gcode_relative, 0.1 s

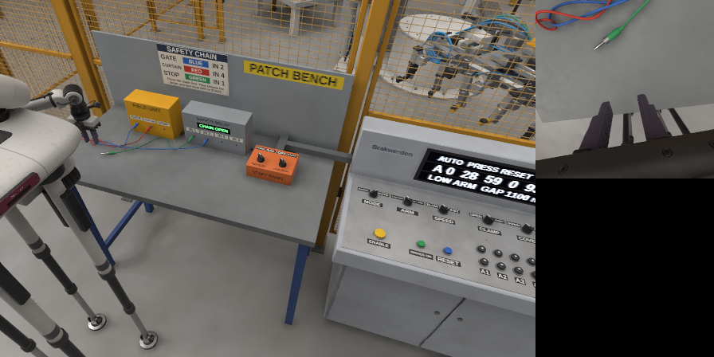R 521 102 1059, 0 2 -100, 9 -100 -2, 34. Base. Camera -384 -934 1994, 69 18 -70, 29 -96 4

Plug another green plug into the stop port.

G91 G1 X5.8 Y0.4 Z-4.2 A1.2 B-0.3 C6.3 S34.3
